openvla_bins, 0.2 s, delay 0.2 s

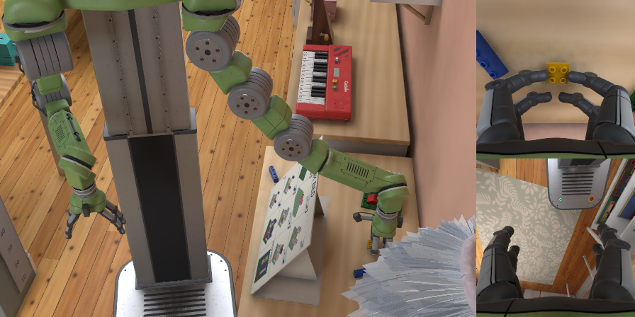R -400 195 1612, 2 74 68, 99 -8 7, 126, tips 18 -74 147, 18 74 147, -18 74 147, -18 -74 147. L 422 265 1724, 2 73 68, 18 -67 72, 25, tips 18 23 130, 18 -18 130, -18 -13 128, -18 13 128. Base. Camera 2109, -2 -73 -68

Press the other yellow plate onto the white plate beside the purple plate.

128 128 128 128 128 128 255 128 128 128 128 128 128 128 128 128 128 128 128 128 115 118 127 120 120 21 128 128 128 128 128 128 128 128 128 128 128 128 128 128 128
